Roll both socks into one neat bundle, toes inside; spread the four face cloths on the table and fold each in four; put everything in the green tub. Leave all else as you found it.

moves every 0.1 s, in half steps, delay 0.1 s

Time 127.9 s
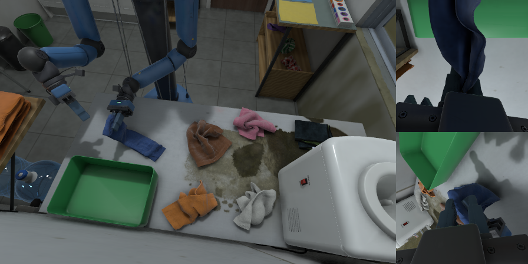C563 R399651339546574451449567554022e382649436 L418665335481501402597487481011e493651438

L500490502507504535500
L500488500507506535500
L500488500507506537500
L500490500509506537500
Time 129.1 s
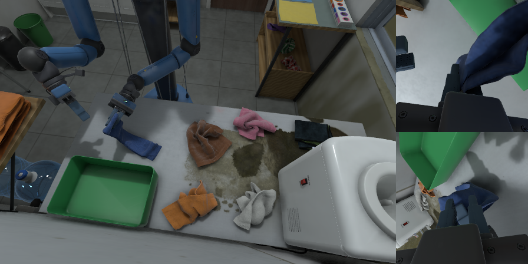C563 R399651339546574451449567554022e382649436 L418660335469501405575562476011e497651442

L500492500511506535500
L500494500513506534500
L502494500513504534500
L500494500513504534500
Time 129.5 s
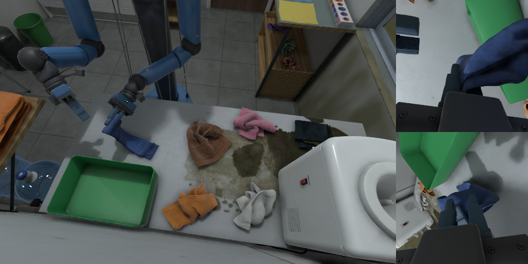C563 R399651339546574451449567554022e382649436 L418659335465502406552583482011e498650443

L500496500513506534500
L500496502513506534500
L500496502515504534500
L500496500515504534500
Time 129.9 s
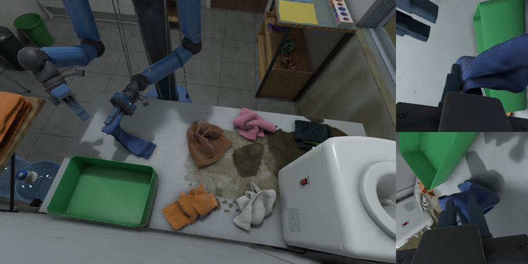C563 R399651339546574451449567554022e382649436 L418658335461502408528595490011e498650444

L500498500515506534500
L500498500515506534500
L500498500515504534500
L500498502515504534500
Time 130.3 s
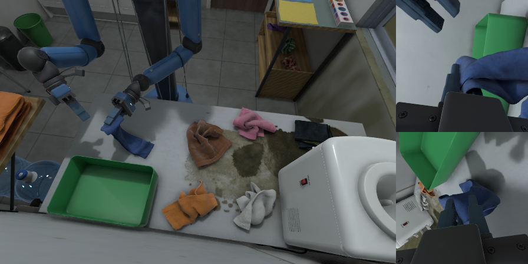C563 R399651339546574451449567554022e382649436 L418657335457502410503600501011e499650445

L500498502517504533500
L500498500516504531500
L502500500516504531500
L502500500517504533500
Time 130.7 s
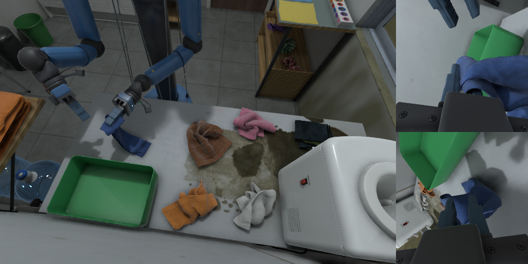C563 R399651339546574451449567554022e382649436 L418657335454502411482598512011e499650445

L500494500517504533500
L500488500517502533500
L502488500516502531500
L502488500518502531500
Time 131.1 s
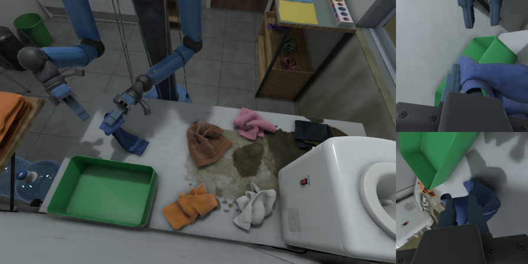C563 R399651339546574451449567554022e382649436 L418656335452502413458587525011e499650446

L500488500519500533500
L500490502519500533500
L500490500516502531500
L502492500516502531500
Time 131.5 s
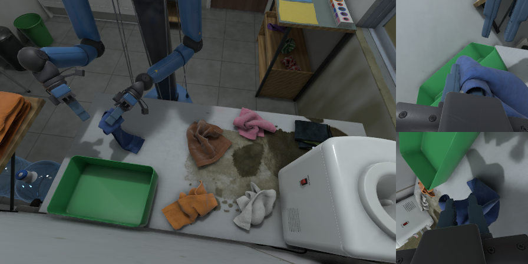C563 R399651339546574451449567554022e382649436 L418654335450502413437568538011e499650447

L502492500519502533500
L502492500519502533500
L500494500518502531500
L500496500518502531500
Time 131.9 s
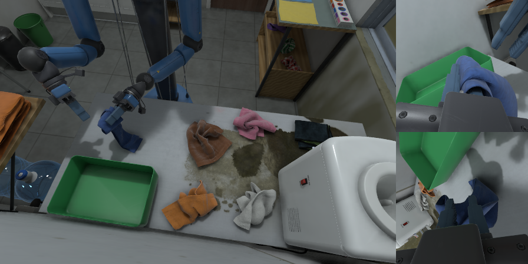C563 R399651339546574451449567554022e382649436 L419652335449502414425548546011e499650447

L502494500519500533500
L502494502521500533500
L502492502520502531500
L502492500518502531500
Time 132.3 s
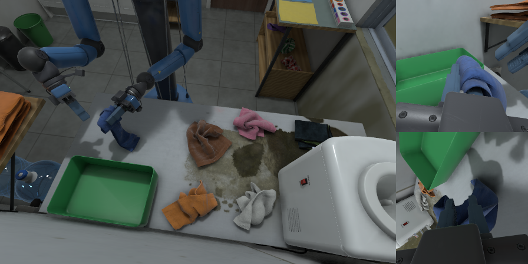C563 R399651339546574451449567554022e382649436 L419651335448502415417521552011e499650447

L500492500518500531500
L500494500518500531500
L502492500518500531500
L502492500520500531500
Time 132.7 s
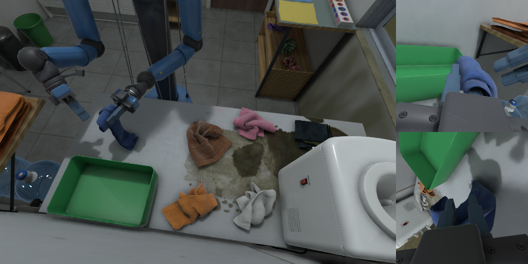C563 R399651339546574451449567554022e382649436 L419650335447502415416494553011e499650448

L502492500521502533500
L502492500519502533500
L502492500518500531500
L500492502520500531500
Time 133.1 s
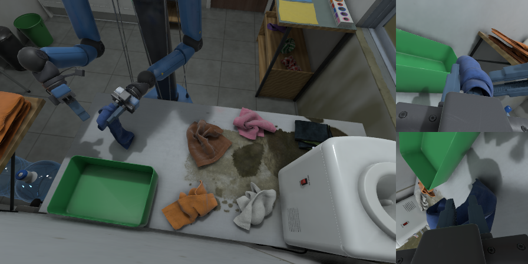C563 R399651339546574451449567554022e382649436 L419648335446501416421466551011e499650448

L500494502520502531500
L502494500518502531500
L502494500518502531500
L502494500521502533500
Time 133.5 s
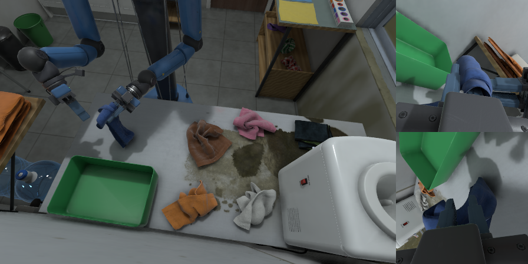C563 R399651339546574451449567554022e382649436 L420647335444501417432442545011e499650448

L502496500521502533500
L500496500520500529500
L500496500515500524500
L500496500510502518500
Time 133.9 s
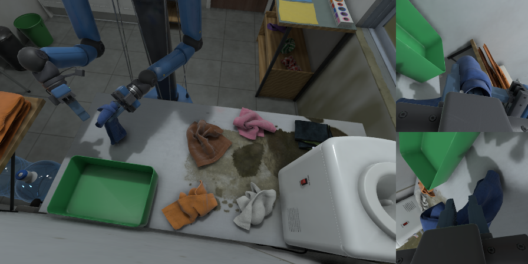C563 R399651339546574451449567554022e382649436 L420646335444501417448422534011e499650448

L500500500506500509500
hold
hold
hold
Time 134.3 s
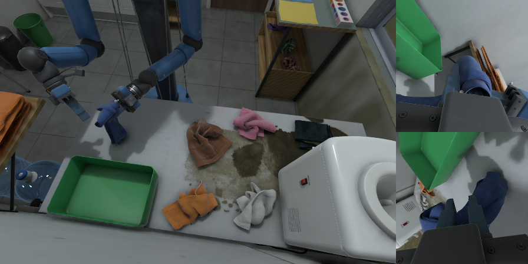C563 R399651339546574451449567554022e382649436 L420646335443501418453418532011e499650448

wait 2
L500498500506500499500
L500500502509500496500
L500502502515502491500
L500502502518502486500
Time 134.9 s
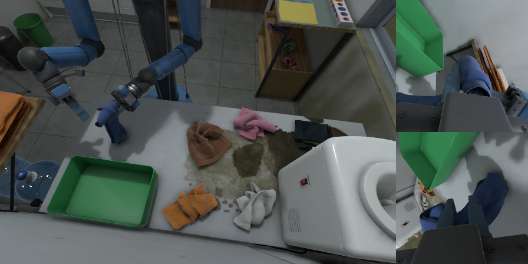C563 R399651339546574451449567554022e382649436 L420646335443508418450418527011e499650448

L500500500520500486500
L500502500520498488500
L500502500516500489500
L502500502513500491500
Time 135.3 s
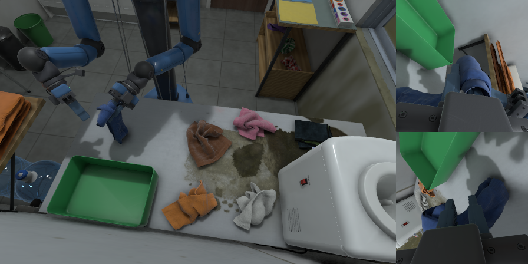C563 R399651339546574451449567554022e382649436 L420646335445523420442420516011e498650446

hold
hold
hold
hold
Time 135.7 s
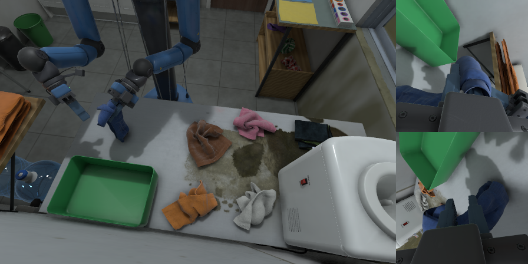C563 R399651339546574451449567554022e382649436 L420646335445528421440421513011e497650445

hold
L500500500
R500500500
L500500500
hold
R500500500e502488508 L500500500e500486502
Re503478514 Le503476504
R500502500e503474516 L500502500e503470505
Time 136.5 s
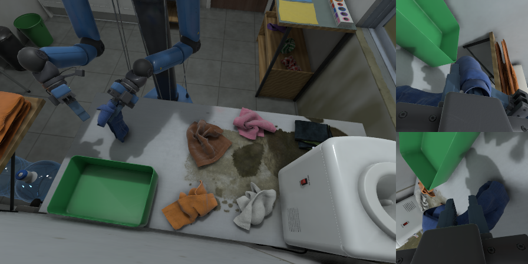C563 R399651339546574451450567554022e382648436 L420646335445528421440421513011e497649445

Re502472518 Le503468505
Re502468518 Le503464505
Re502466518 Le503462505
Re502464518 Le503460504
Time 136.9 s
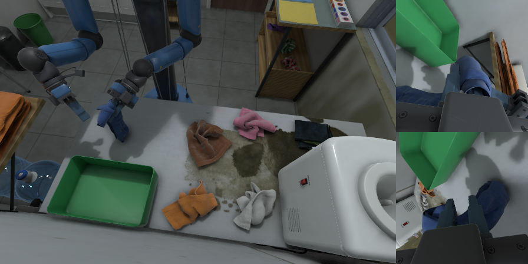C563 R399652339546574451449567554022e383640440 L420646335445528421440421513011e498640446

Re501462516 Le503458504
Re503460516 Le502458502
Re503460514 Le500458502
Re503460514 Le500458500
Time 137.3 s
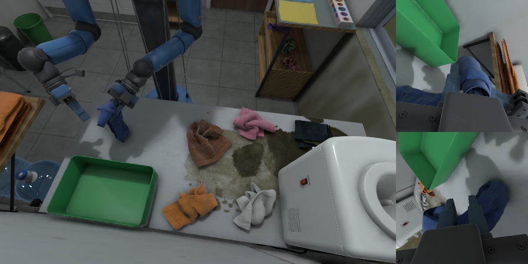C563 R399652339546574451449567554022e383633443 L420647335445528421440421513011e498633447

Re502462512 Le500462500
Re502466510 Le500466498
R500498502e502470508 Le500470498
Re501474506 L500498500502500500500e500474498
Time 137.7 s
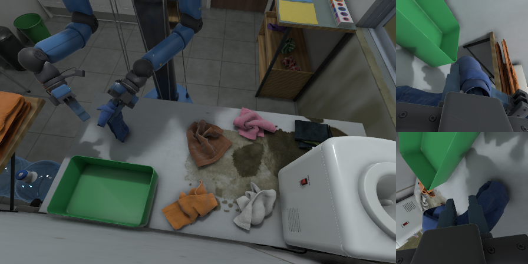C563 R399652339546574451449567554022e384625445 L420647335445528421440421513011e498625447

R500498500e501480504 Le500480498
Re500486502
hold
hold
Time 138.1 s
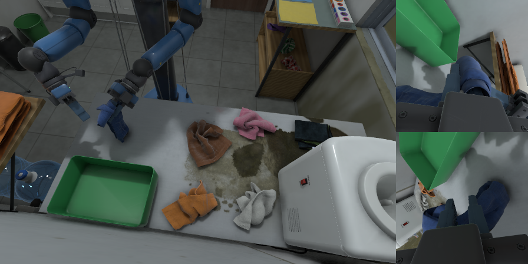C563 R399652339546574451449567554022e384620446 L420647335445528421440421513011e498620446

hold
hold
hold
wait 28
L500498502504498507500
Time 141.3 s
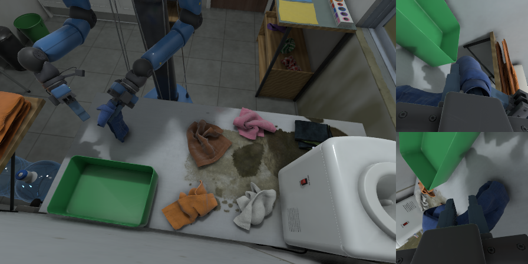C563 R399652339546574451449567554022e384620446 L420646335445528421440421513011e498620446

L500498502509496515500
L500500500514494522500
L500500500520494527500
L500502500522492530500
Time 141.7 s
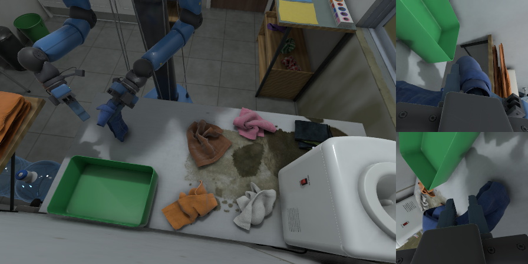C563 R399652339546574451449567554022e384620446 L420646335444528422450413504011e498620446

L500502500522492530500
L500504500520492531500
L500504500520492531500
L498504500522492530500
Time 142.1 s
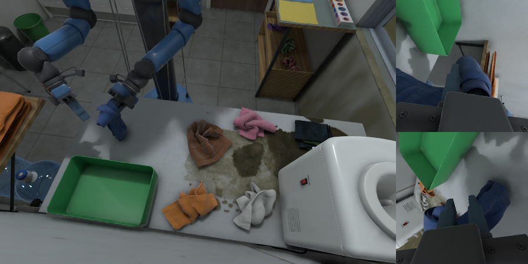C563 R399652339546574451449567554022e384620446 L420647335443528423472405487011e497620446

L498504500522492530500
L500506502522492528500
L500506502522492528500
L500506500522492530500
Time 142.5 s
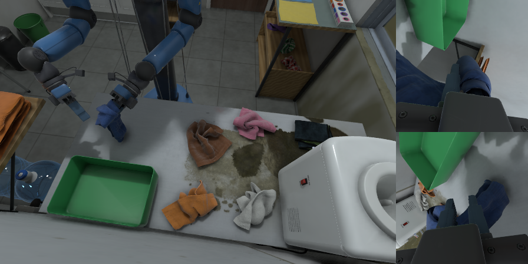C563 R399652339546574451449567554022e384620446 L420648335441528424494405470011e497620446

L500506500522492530500
L500508500522492528500
L500508500522492528500
L500508500522492528500
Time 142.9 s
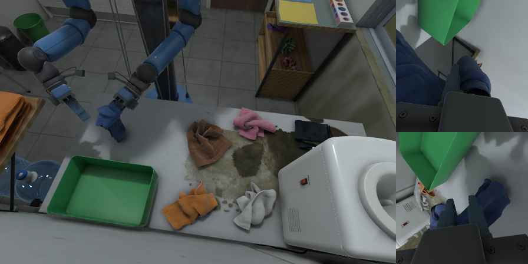C563 R399652339546574451449567554022e384620446 L419650335439527425517413454011e497620446

L500508502522492528500
L500508502522492530500
L500508500524492530500
L500508500524492528500
